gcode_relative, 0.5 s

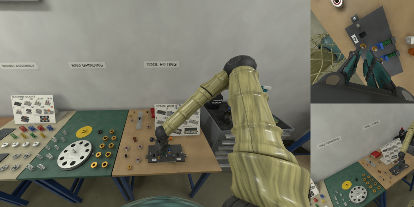R 496 -181 977, 1 0 -100, 50 -86 1, 17. Base. Head -17 36. Camera 134 -28 1697, 78 -24 -58, -29 -96 0

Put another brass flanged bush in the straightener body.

G91 G1 X23.6 Y-16.4 Z18.0 A0.5 B-0.9 C-3.8 S29.2
